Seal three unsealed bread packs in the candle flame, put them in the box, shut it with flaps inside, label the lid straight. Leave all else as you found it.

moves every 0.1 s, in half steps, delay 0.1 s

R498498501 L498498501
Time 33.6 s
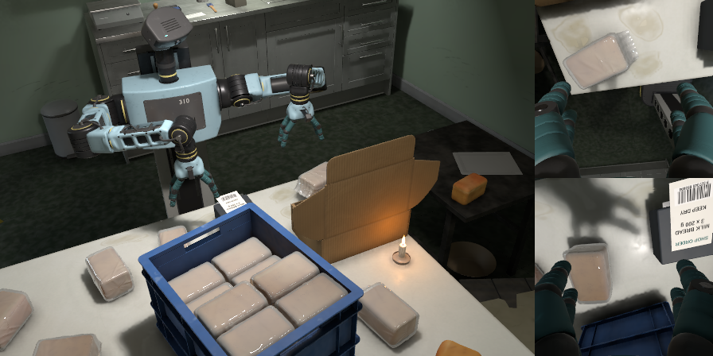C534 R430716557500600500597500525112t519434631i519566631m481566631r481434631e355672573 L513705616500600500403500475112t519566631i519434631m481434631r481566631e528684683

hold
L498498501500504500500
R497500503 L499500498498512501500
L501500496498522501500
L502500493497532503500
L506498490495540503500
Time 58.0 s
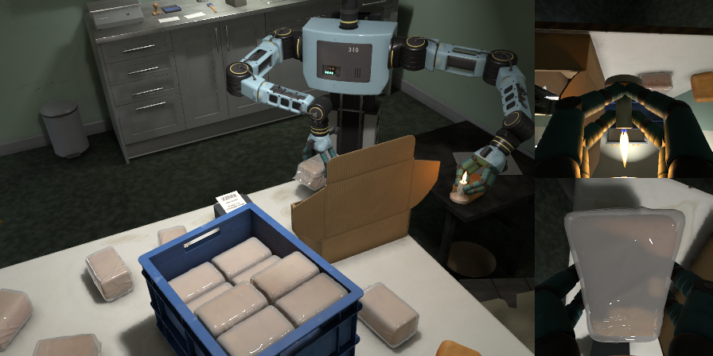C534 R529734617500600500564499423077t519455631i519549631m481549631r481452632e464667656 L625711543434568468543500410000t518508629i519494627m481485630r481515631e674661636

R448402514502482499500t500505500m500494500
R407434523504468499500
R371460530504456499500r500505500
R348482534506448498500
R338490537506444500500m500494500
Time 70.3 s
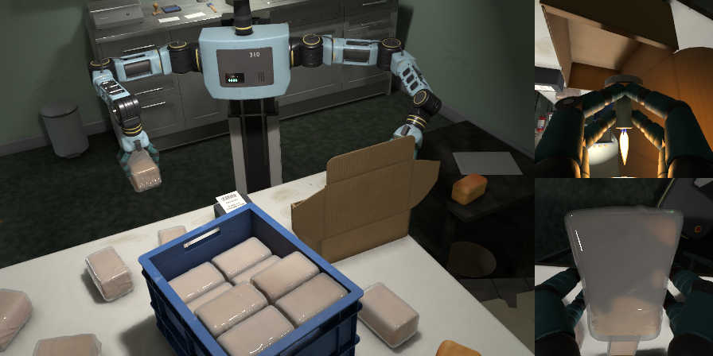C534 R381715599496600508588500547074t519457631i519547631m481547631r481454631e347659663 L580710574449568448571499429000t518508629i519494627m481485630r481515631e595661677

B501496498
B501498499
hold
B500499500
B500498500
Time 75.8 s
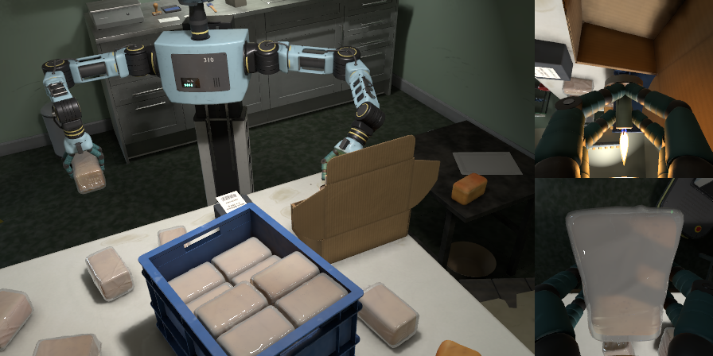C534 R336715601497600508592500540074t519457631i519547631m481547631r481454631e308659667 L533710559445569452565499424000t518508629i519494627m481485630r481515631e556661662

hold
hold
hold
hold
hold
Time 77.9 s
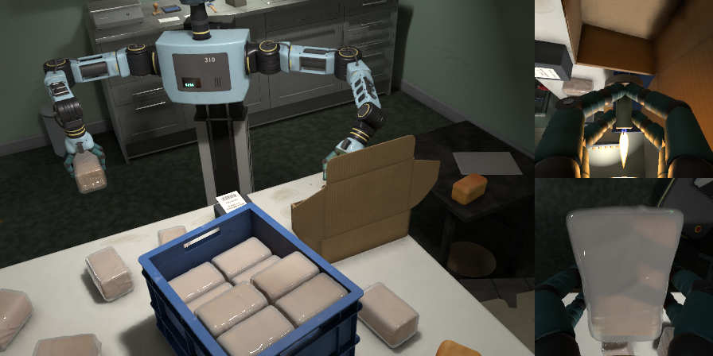C534 R337714601497600508592500540074t519457631i519547631m481547631r481454631e308659667 L534710560445568452565500424000t518508629i519494627m481485630r481515631e556661662

L406506513500488500500
L366508517500482500500
L350508519500480500500
L344506521498480501500
L344506521499480502500
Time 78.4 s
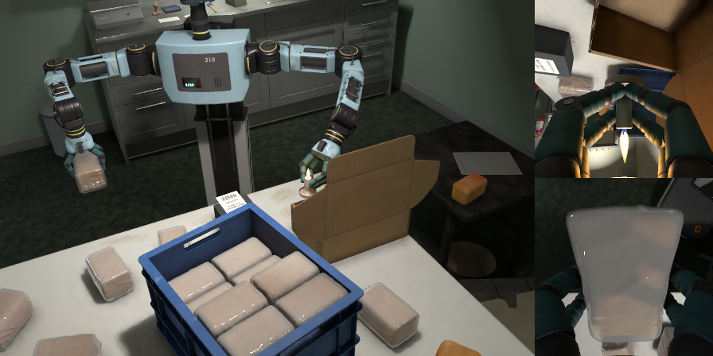C534 R337714601497600508592500540074t519457631i519547631m481547631r481454631e308659667 L517712561449569448571499430000t518508628i519494627m481485630r481515631e557661664

L344506521499480502500
L344506521499480502500
L344506521499480502500
L346506520499480502500e466526418
L346506519499478502500e454530405
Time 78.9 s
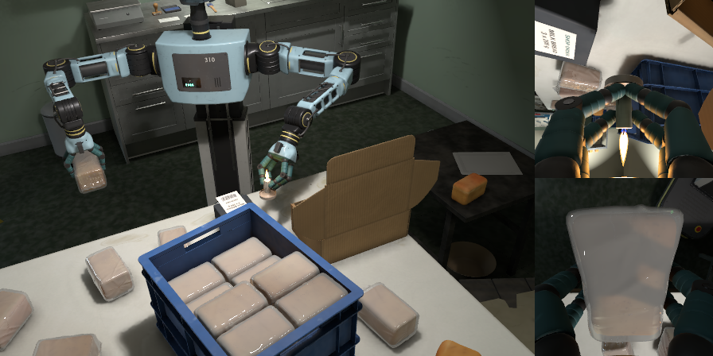C534 R336714601497600508592500540074t519457631i519547631m481547631r481454631e308659667 L484715565458569441581499441000t518508628i519494627m481485630r481515631e555663658

L347506518499478502500
L347506518498478501500
L347506518498478501500
L348506520498478501500
L348506520499478502500
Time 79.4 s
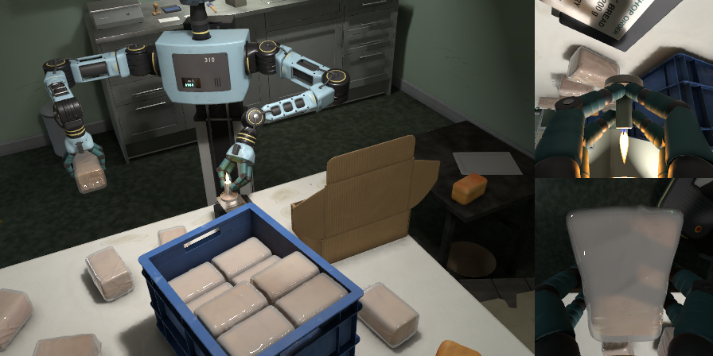C534 R336714601497600508592500540074t519457631i519547631m481547631r481454631e308659667 L454717567466569436588499453000t518508628i519494627m481485630r481515631e543671637

L348508520499478502500
L346508520499478502500e348538419
L346508520498478501500
L349508522498480501500
L352510521498480501500
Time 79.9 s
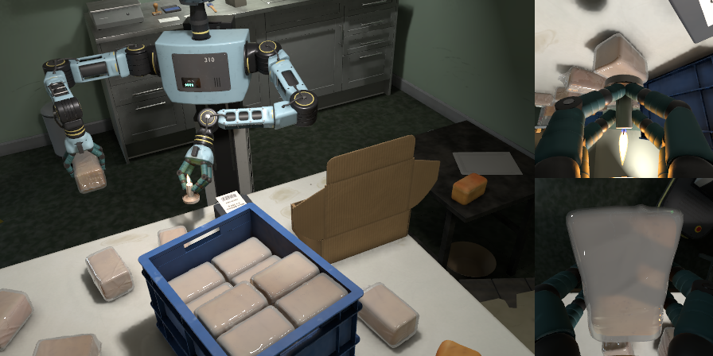C534 R336715601497600508592500540074t519457631i519547631m481547631r481454631e308659667 L424719570476568431594500467000t518508628i519494627m481485630r481515631e516680619

L358516519500480500500
L376528515500482500500
L397544509500486500500
L428566501
L455584493499496502500
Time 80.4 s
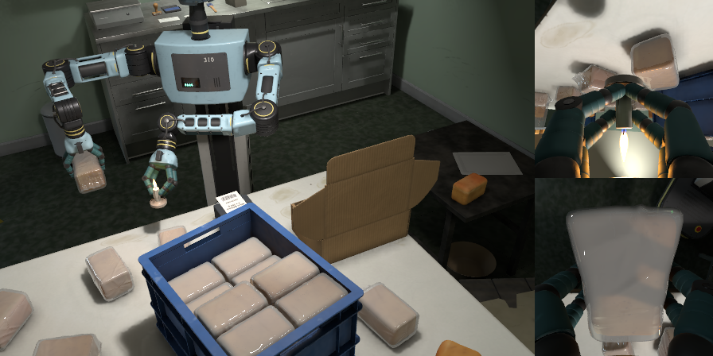C534 R336715601497600508592500540074t519457631i519547631m481547631r481454631e308659667 L399723572485568429598500478000t518508628i519494627m481485630r481515631e485684616

L477600485e462530521
L491606484
L498600484
L503586487
L504568491
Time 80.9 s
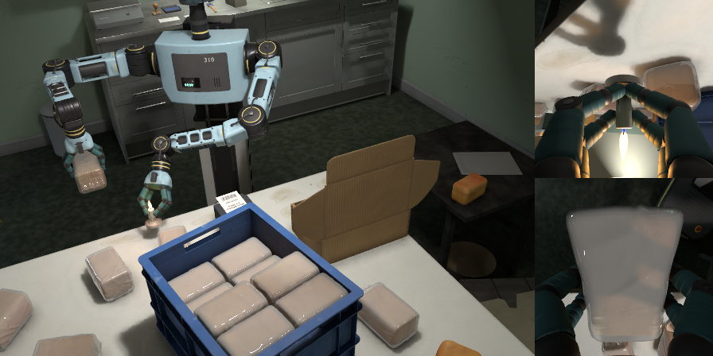C534 R336715601497600508592500540074t519457631i519547631m481547631r481454631e308659667 L393741570486568428598500481000t518508628i519494627m481485630r481515631e476690620

L505552495
L505542495
L505534497r500489496
L504524499t500505501i500495502m500505498r500495498
Lt500515502i500484503m500493500r500507500
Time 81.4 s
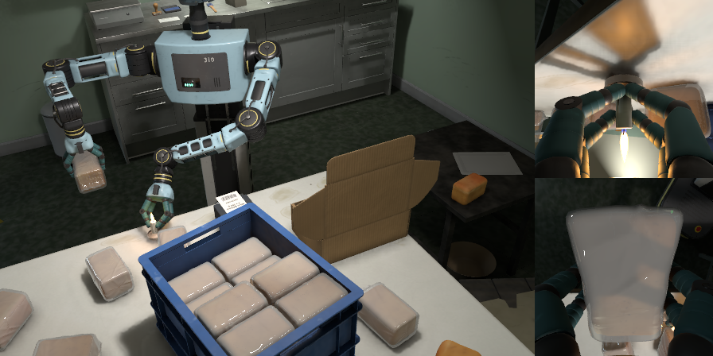C534 R336715601497600508592500540074t519457631i519547631m481547631r481454631e308659667 L393752568485568428598500480000t518508629i519494627m481485630r481515631e473694623

Lt500521503i500476504m500485501r500515501
Lt500517502m500484501r500516501
Li500487501r500511500
Lt500504500m500495500
hold
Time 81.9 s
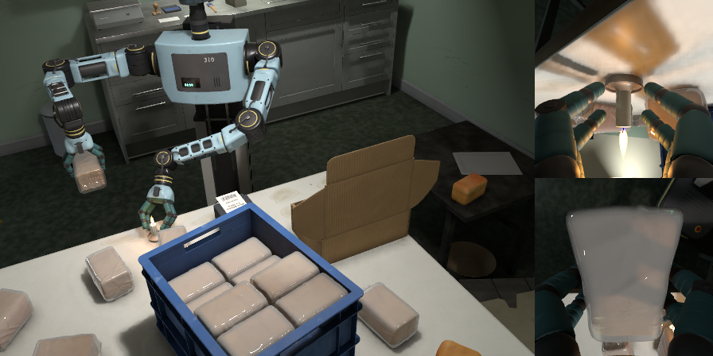C534 R336715601497600508592500540074t519457631i519547631m481547631r481454631e308659667 L393753568485568428598500480044t518530632i519470631m481470631r481530631e473695623

Li500499500
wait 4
L504498501
hold
hold
L504500501
hold
hold
hold
L508482531t500506500i500494500m500494500r500506500
L514466560t500517500i500482500m500482500r500517500
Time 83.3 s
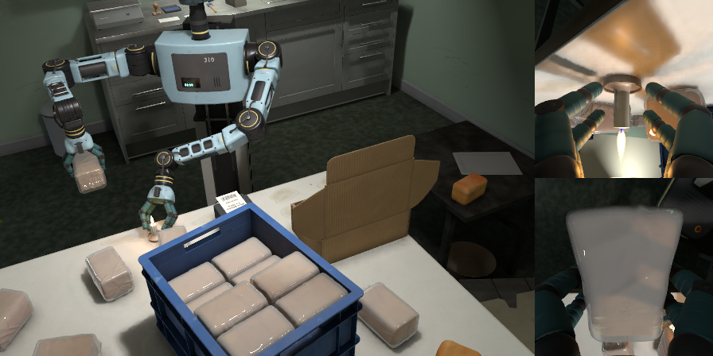C534 R336715601497600508592500540074t519457631i519547631m481547631r481454631e308659667 L393754568485568428598500480047t518532631i519469631m481469631r481532631e473695623

L524448583501502498500t500528500i500471500m500471500r500528500
R510496499 L533438591507504496500t500526500i500471500m500471500r500529500e545488482
R544496488502500501500 L551420592518510491500m500480499e561472473
R586494473507500502500 L570404593531518485500t500508499
R622494459509500504500 L585390593540524481500
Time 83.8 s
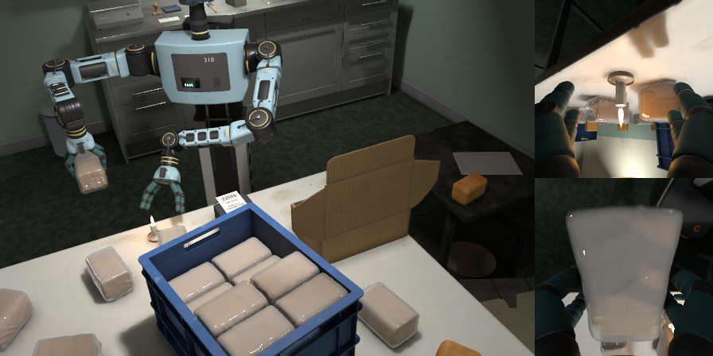C534 R339714600497600508592500540074t519457631i519547631m481547631r481454631e308659666 L398743584484572432597499477112t518564632i519436632m481436632r481564631e482694620

R637494453510500506500 L593384593546528477500
R633502456510500506500 L596382595548530477500
R618514460507500504500 L594380597548530477500
R586538467e560512430 L592380597547530475500e555430481
R556562470e547520450 L594380597547530475500e556398479
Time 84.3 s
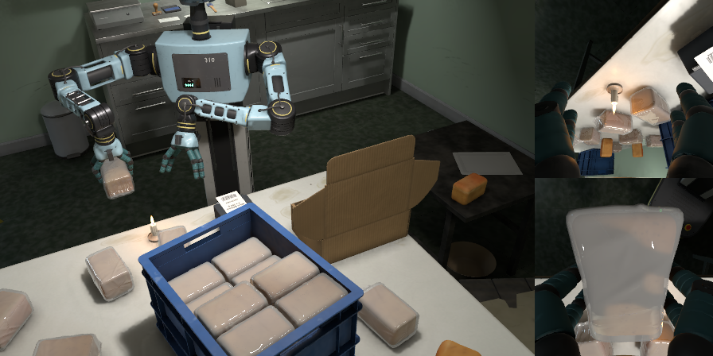C534 R363715591493599516592500540074t519457631i519547631m481547631r481454631e320659646 L416721602484590460591497458112t518566631i519434631m481434631r481566631e498685616

R531582475e533526468 L594380595549530474500e557366481
R517588479 L591386592548528477500e556366491
R508566485 L566416569537520482500e539404498
R504538493 L540450543
hold
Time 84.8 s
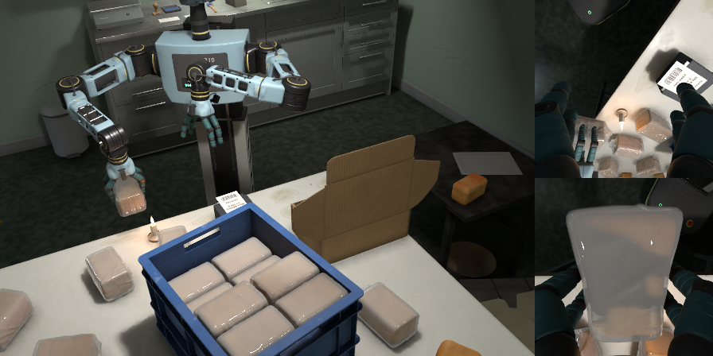C534 R369730586493598516592500540074t519457631i519547631m481547631r481454631e327664638 L432700619492599488582499442112t518566631i519434631m481434631r481566631e509663613

L506492509505502497500
hold
hold
hold
hold
R503496503
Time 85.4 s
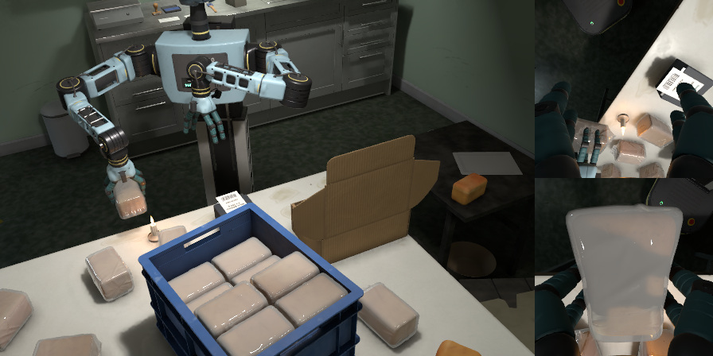C534 R369731586493599515592500540074t519457631i519547631m481547631r481454631e327665638 L433699621494599492581500441112t518566631i519434631m481434631r481566631e510661613

hold
hold
R502496501
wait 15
R506506490
R511512478
R515520469502500501500
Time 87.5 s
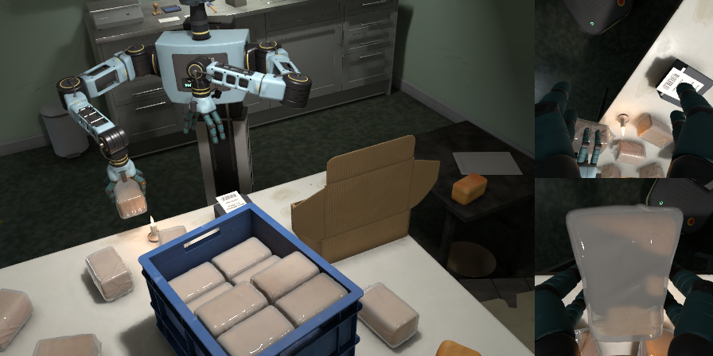C534 R369731586493599515592500540074t519457631i519547631m481547631r481454631e328665638 L433699621494600492581500441112t518566631i519434631m481434631r481566631e510661613

R516520469
R517514479
R518506491
R517500502
R516498506
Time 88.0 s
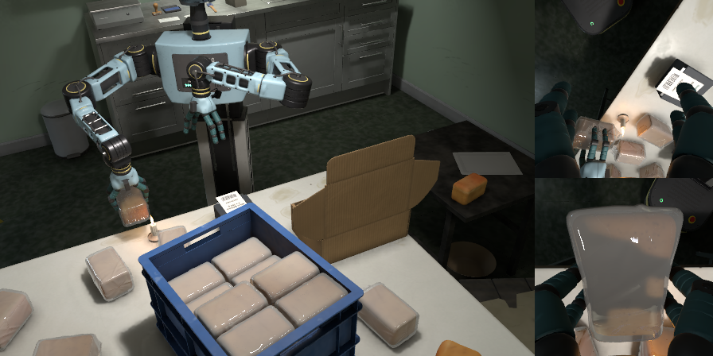C534 R372735581493598517592500540074t518457631i519547631m481547631r481454631e334667634 L433699621494600492581500441112t518566631i519434631m481434631r481566631e510661613

R515498508
R515498508
R517498510
R517496510
R517496510
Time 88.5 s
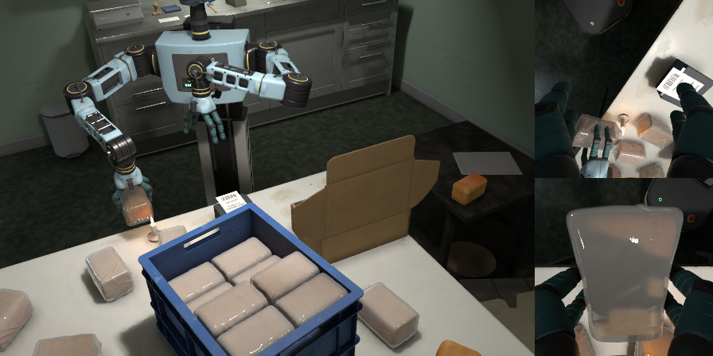C534 R375735581493598517592500540074t518457631i519547631m481547631r481454631e334667633 L433699621494600492581500441112t518566631i519434631m481434631r481566631e510661613

R517496508
R517498508
R517498508
R515498508
R515498508
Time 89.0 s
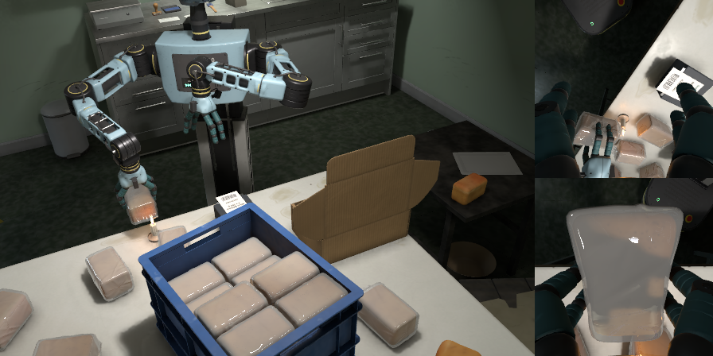C534 R378735583493598517592500540074t518457631i519547631m481547631r481454631e335667633 L433699621494600492581500441112t518566631i519434631m481434631r481566631e510661613

R515498508
R515498508
R515496508
R515496508
R517496510
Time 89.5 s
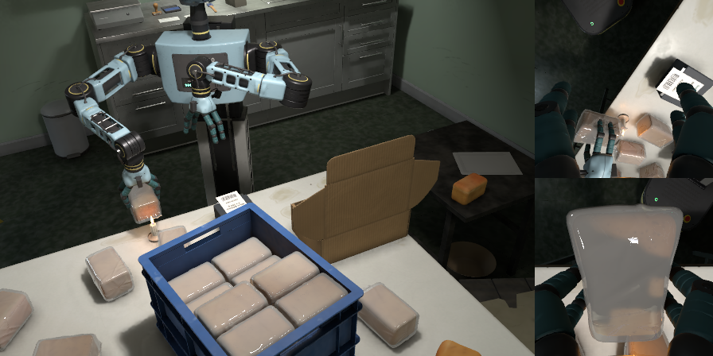C534 R381735584493598517592500540074t518457631i519547631m481547631r481454631e336668632 L433699621494600492581500441112t518566631i519434631m481434631r481566631e510661613

R517498510
R517498510
R517498508
R515498508
R515498508
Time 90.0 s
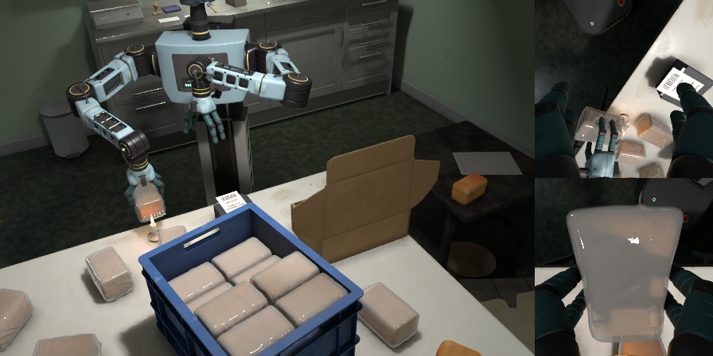C534 R384735586493598517592500540074t518457631i519547631m481547631r481454631e337668632 L433699621494600492581500441112t518566631i519434631m481434631r481566631e510661613

R515498508
R515496508
R517496508
R517496508
R517498508
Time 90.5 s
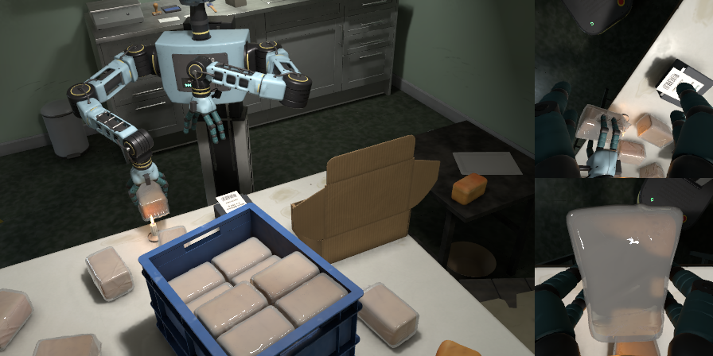C534 R387735587493598517592500540074t518457631i519547631m481547631r481454631e338668631 L433699621494600492581500441112t518566631i519434631m481434631r481566631e510661613

R515498508
R515498508
R515498508
R515498510
R517498510
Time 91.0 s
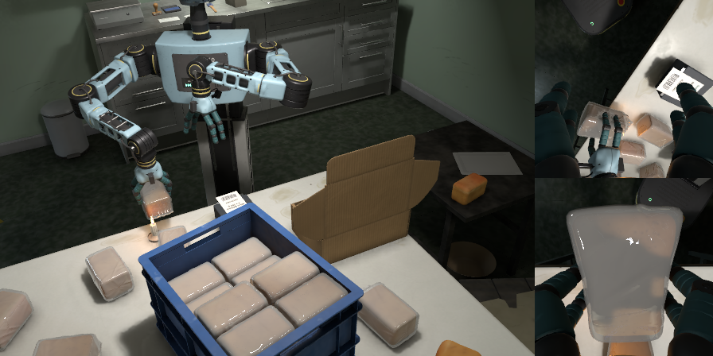C534 R390735588493598517592500540074t518457631i519547631m481547631r481454631e339669631 L433699621494600492581500441112t518566631i519434631m481434631r481566631e510661613

R517498508e507494496
R515494510
R510480522499498498500
R506462538498492499500
R503432543495472495500
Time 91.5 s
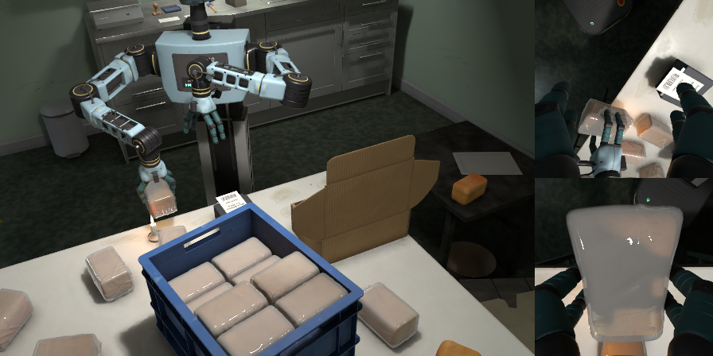C534 R393734590493598517592500540074t518457631i519547631m481547631r481454631e340668630 L433699621494600492581500441112t518566631i519434631m481434631r481566631e510661613

R503406543490448492500
R504386538487430489500
R507382533484424488500
R505412526489442490500
R504448515
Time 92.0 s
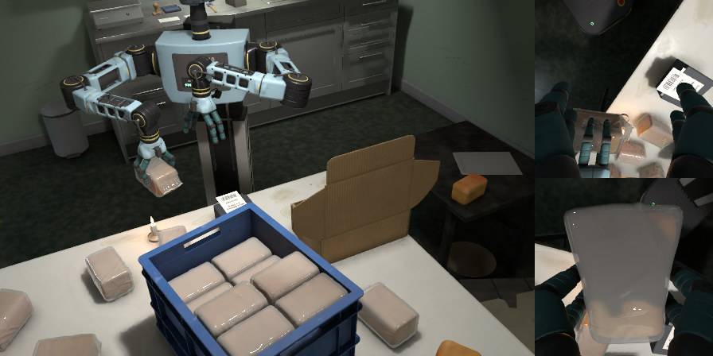C534 R393717597494600507574499567074t519457631i519547631m481547631r481454631e332661634 L433699621494600492581500441112t518566631i519434631m481434631r481566631e510661613

hold
R501490502
R501496502500498500500
hold
hold
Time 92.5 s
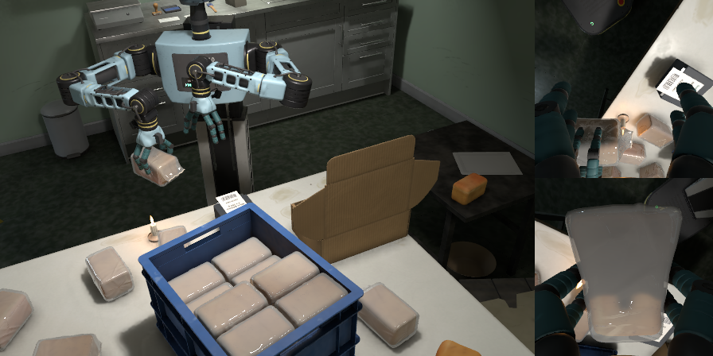C534 R394711598496600504564500577074t519457631i519547631m481547631r481454631e330659636 L433699621494600492581500441112t518566631i519434631m481434631r481566631e510661613

hold
hold
hold
R525496500498526501500e517492487 L540498471499516504500
R549496497498550501500e536490474 L579498440496532507500
R571496495496570499500 L615496411495546512500
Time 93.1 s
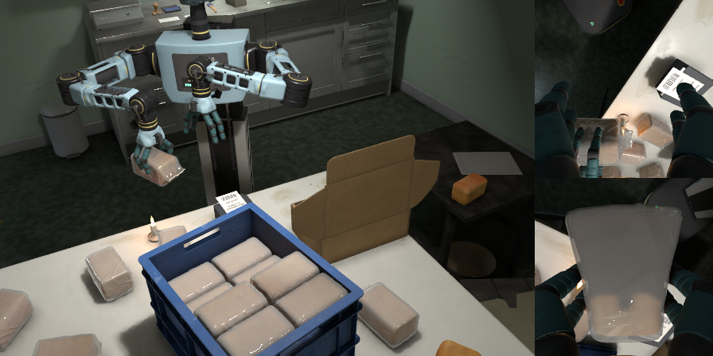C534 R394711599496600504565500576074t519457631i519547631m481547631r481454631e331659635 L434699620494599492580500440112t518566631i519434631m481434631r481566631e511661614

R581496495496578499500 L633496402495550512500
R583496494496582499500 L637496399493552512500
R579496495496582499500 L632496398492552510500
R578496496495582497500 L630496399492552510500
R577496494495582497500 L630494397492552510500
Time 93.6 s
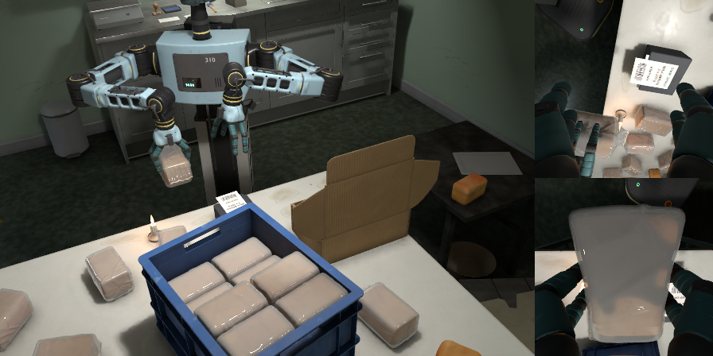C534 R409711597498600503594501534074t519457631i519547631m481547631r481454631e341658629 L458698602483598493556504417112t518566631i519434631m481434631r481566631e537664629

R577496494495582497500 L632496396493550512500
R573498495495578497500e564496477 L632494396493550512500
R553498498496556499500e544492486 L632496396493550512500
R529498500498532499500 L630494397490552511500e499494498
L628496399490552511500
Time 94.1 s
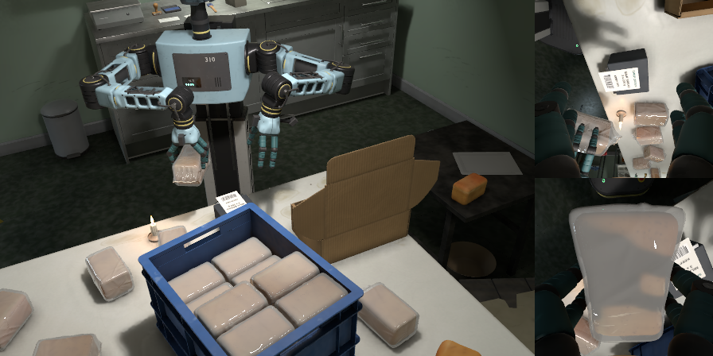C534 R423711596499600501599501486074t519457631i519547631m481547631r481454631e353658624 L481698583473596497527504404112t518566631i519434631m481434631r481566631e546664640

L619494404492550510500
L587498431494536508500
hold
L517500487
hold
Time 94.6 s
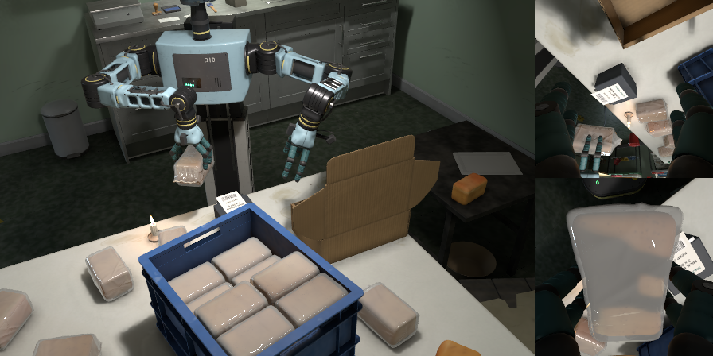C534 R425711595500600500597500476074t519457631i519547631m481547631r481454631e354657624 L505697565465594503494501400112t518566631i519434631m481434631r481566631e543664635

L499496502
hold
hold
hold
L497498503
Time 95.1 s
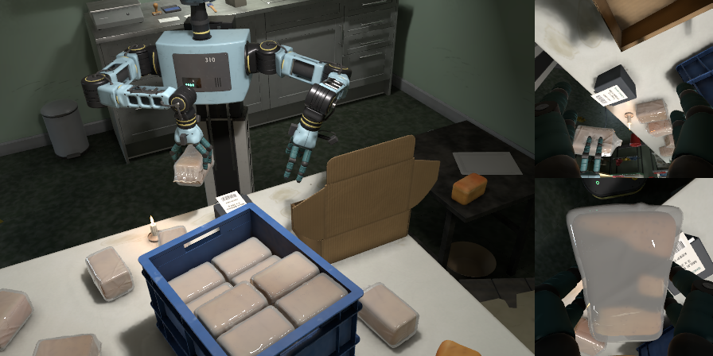C534 R425711596500600500597500477074t519457631i519547631m481547631r481454631e354657624 L505697564465594503493500400112t518566631i519434631m481434631r481566631e543663635

R497498503 L494498502
hold
L494498502
L497498503
hold
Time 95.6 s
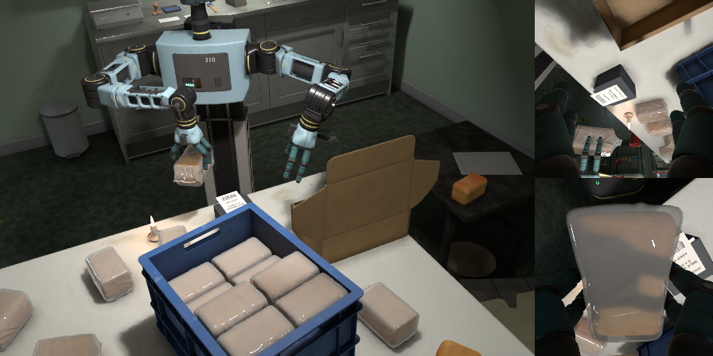C534 R425711596500600500597500477074t519457631i519547631m481547631r481454631e354657624 L505697564465594503493500400112t518566631i519434631m481434631r481566631e542664635

hold
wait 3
B504502507
B510505518
B517509532
B524512544
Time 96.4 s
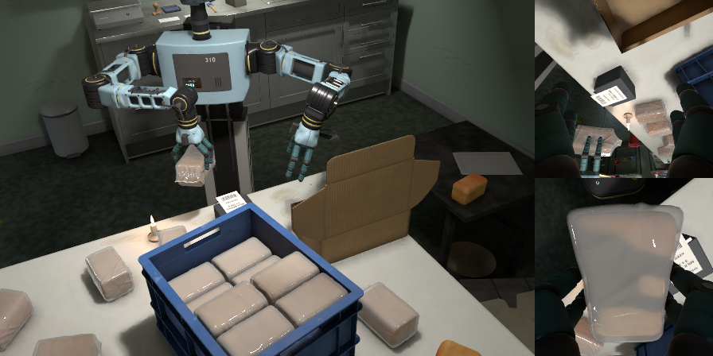C534 R428710594500600500598500479074t519457631i519547631m481547631r481454631e356657620 L508696564466594502495500400112t518566631i519434631m481434631r481566631e545664635

B530516556
B535519565
B539521572
B541523577
B542524579
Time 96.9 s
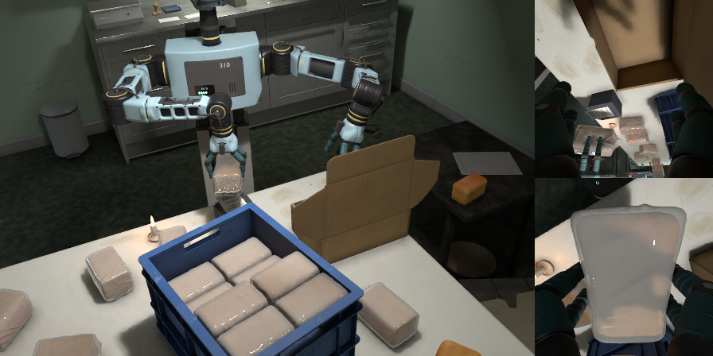C534 R458711579500600500600500499074t519457631i519547631m481547631r481454631e382657590 L542697566466594495516500401112t518566631i519434631m481434631r481566631e563664643

B541524579
B540522576
B538521571
B534518564
B529516554
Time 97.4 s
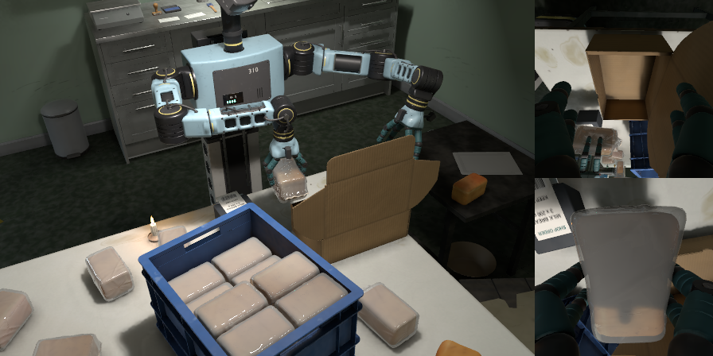C534 R502711569499600500596501527074t519457631i519547631m481547631r481454631e426657559 L587697580468594486542500409112t518566631i519434631m481434631r481566631e586664661

B523512543
B516508530
B509504517
hold
hold
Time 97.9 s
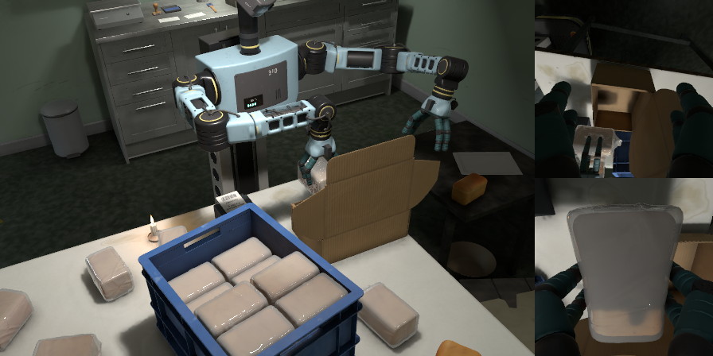C534 R525711569499600500592501540074t519457631i519547631m481547631r481454631e451657549 L608697592471594481555500416112t518566631i519434631m481434631r481566631e595663671

hold
hold
hold
hold
R496498501
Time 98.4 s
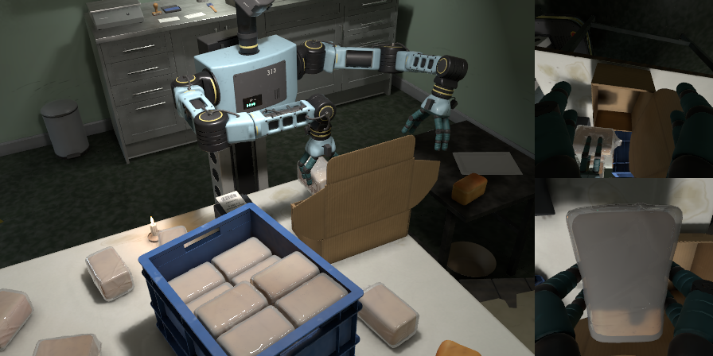C534 R525711569500600500592500540074t519457631i519547631m481547631r481454631e451657549 L607697592471594481555500416112t518566631i519434631m481434631r481566631e595664671

hold
hold
hold
hold
hold
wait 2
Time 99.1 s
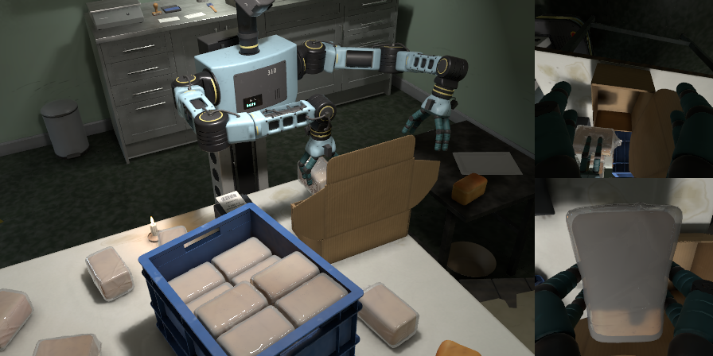C534 R525711569500600500592500540074t519457631i519547631m481547631r481454631e451657549 L608697592471594481555500416112t518566631i519434631m481434631r481566631e595664671

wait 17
R550500501507500486500
R603504499511500472500
R649508500516502459500
R663512498517502454500
R648526498515502457500
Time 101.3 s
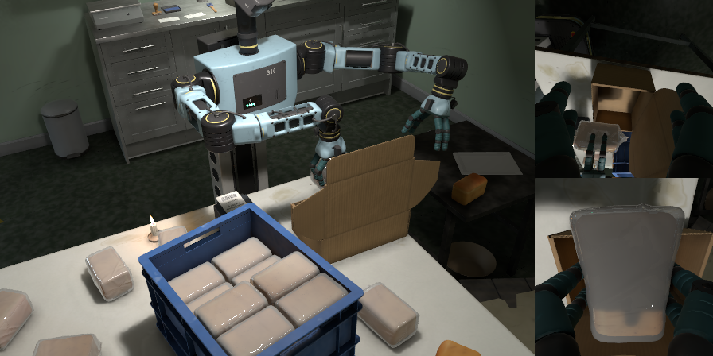C534 R537712569509599505591489539074t519457631i519547631m481547631r481454631e457660551 L607697592471594481555500416112t518566631i519434631m481434631r481566631e595664671

R621544497513502463500
R582570497507502473500e537546531
R547594496e528550526
R524610496e521550523
R512612497
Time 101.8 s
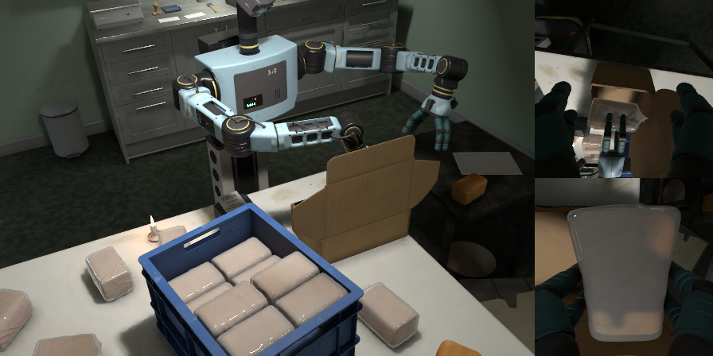C534 R561721569530595513587467536074t519457631i519547631m481547631r481454631e467668558 L608697592471594481555500416112t518566631i519434631m481434631r481566631e595663671

R506600500
R502582501
R501566502
R501556502i500494500m500494500
R500538500t500501500i500497500m500498500r500501500
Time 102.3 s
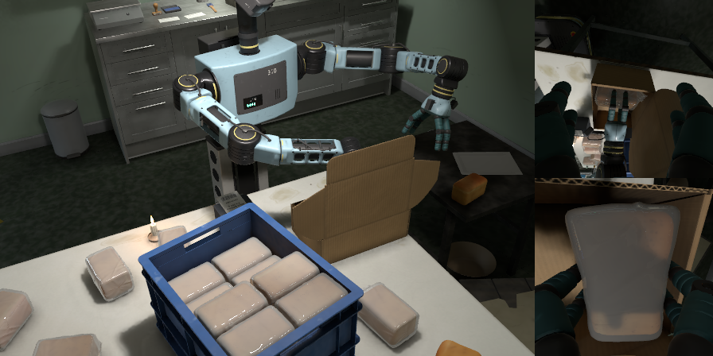C534 R563739568531594513587466536074t519457631i519547631m481547631r481454631e470677563 L608697592471594481555500416112t518566631i519434631m481434631r481566631e595663671

R499522502t500493500i500504500m500504500r500495500
Rt500488500i500509500m500509500r500491500
Rt500490500i500508500m500508500r500492500
Rt500493500i500506500m500506500r500494500
Rt500497500i500502500
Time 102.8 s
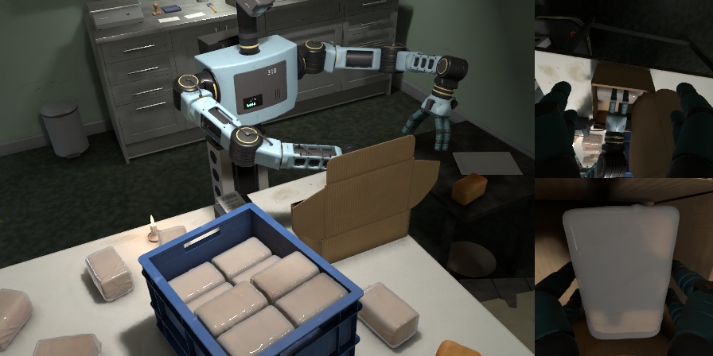C534 R564746569532594513587466536090t518447631i519553631m481554631r481447631e470679564 L608697592471594481555500416112t518566631i519434631m481434631r481566631e595663671

Rt500499500m500501500r500499500
Rt500501500m500499500
Rm500498500r500501500
hold
hold
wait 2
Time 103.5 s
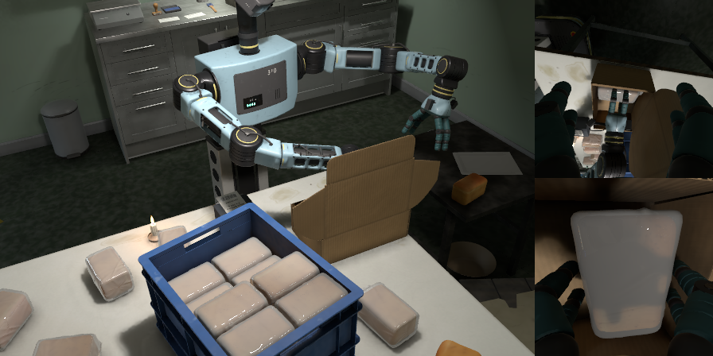C534 R564746569532594513587466536097t518444631i519557631m481557631r481444631e470679564 L608697592471594481555500416112t518566631i519434631m481434631r481566631e595663671

hold
Rm500499500
R493486498
R484462496
R475438492500498500500
R470422489e472462466
R471406491e477454467
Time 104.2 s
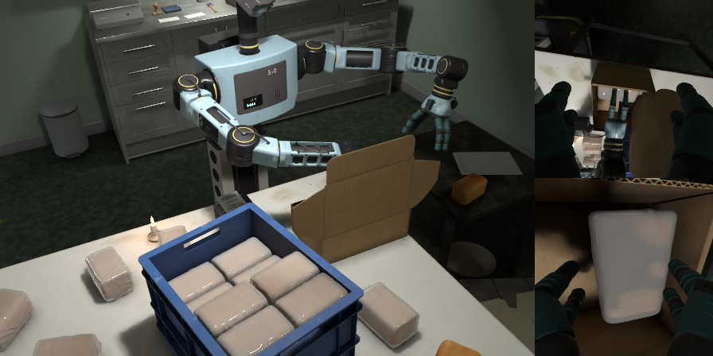C534 R562740568532594513586466537097t518444631i519557631m481556631r481444631e468678562 L608697592471594481555500416112t518566631i519434631m481434631r481566631e595664671

R478384494e480446472
R478372496502506501500t500496500i500503500m500504500r500496500e483442476
R467376494505518503500e474444474
R447400489505538505500i500503500e458450468
R423436481508560506500
